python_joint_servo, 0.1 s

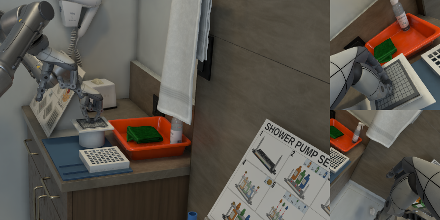R joints 58 75 -22 114 -106 95 -135, 553 -294 362, 0 0 -100, 100 0 0, 71, tips 9 -10 133, 17 108 136, 6 47 81, -10 43 72. L joints 82 51 -99 96 47 -54 91, 757 177 108, 0 -1 -100, -100 -8 0, 2, tips 16 -37 133, 17 -64 134, 7 -47 70, -11 -45 62. Torso joints 717. Base. Camera 293 -1726 818, 35 88 -32, 93 -35 6
right.servo_j([1.019, 1.316, -0.389, 1.988, -1.845, 1.653, -2.357])
right.gripper.move(0.071)
right.move_thumb(0.009, -0.010, 0.133)
right.move_index(0.017, 0.108, 0.136)
right.move_middle(0.006, 0.047, 0.081)
right.move_ring(-0.010, 0.043, 0.072)
left.servo_j([1.434, 0.882, -1.731, 1.684, 0.814, -0.935, 1.584])
left.gripper.move(0.002)
left.move_thumb(0.016, -0.037, 0.133)
left.move_index(0.017, -0.064, 0.134)
left.move_middle(0.007, -0.047, 0.070)
left.move_ring(-0.011, -0.045, 0.062)
torso.move(0.717)
base.move(0.000, 0.000, 0.000)

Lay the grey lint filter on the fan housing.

right.servo_j([1.000, 1.289, -0.400, 1.974, -1.866, 1.622, -2.347])
right.gripper.move(0.063)
right.move_thumb(0.010, -0.001, 0.134)
right.move_index(0.016, 0.104, 0.136)
right.move_middle(0.006, 0.047, 0.080)
right.move_ring(-0.010, 0.043, 0.071)
left.servo_j([1.465, 0.861, -1.734, 1.686, 0.842, -0.981, 1.570])
left.gripper.move(0.000)
left.move_thumb(0.016, -0.038, 0.133)
left.move_index(0.018, -0.063, 0.134)
left.move_middle(0.007, -0.047, 0.072)
left.move_ring(-0.011, -0.045, 0.063)
